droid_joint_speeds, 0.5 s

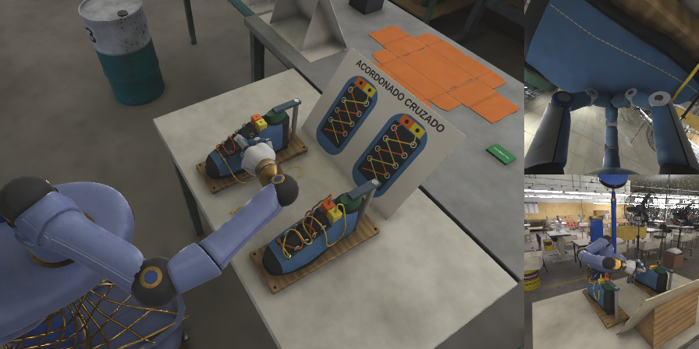R joints 65 97 97 81 -30 71 -172, 585 -6 124, 13 94 -32, -99 11 -7, 3, tips 0 -10 132, 8 5 131, -8 4 131. Torso joints 460. Base. Camera 282 -612 856, 31 53 -79, 86 -51 0

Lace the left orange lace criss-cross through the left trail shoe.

[0.06, -0.07, 0.14, -0.18, 0.02, 0.27, 0.07, 1.00, 0.000, 0.002, -0.002, -0.004, -0.004, -0.003, 0.002, -0.002, -0.003, -0.001, 0.000, 0.000, 0.000]
